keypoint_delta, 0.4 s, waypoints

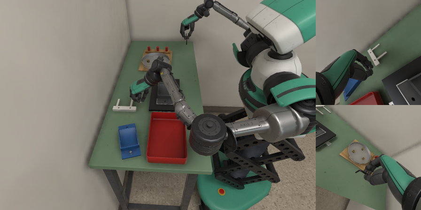R 172 521 1128, -1 100 0, -100 -1 7, 0, tips 15 39 124, 24 53 125, 6 53 125, -10 43 56, -22 41 51. L -94 602 644, 0 100 0, 99 0 -13, 2, tips 15 -37 124, 24 -53 126, 6 -56 125, -10 -41 63, -21 -39 57. Base. Camera 695, -1 71 71, 100 2 0

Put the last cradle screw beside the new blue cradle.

R500500499500499501499499501t501516494i498493497m499492496r500500500l501500501 L446505419495501500504501496t500497499i500501499m500502499r500501501l501500501 B500500500
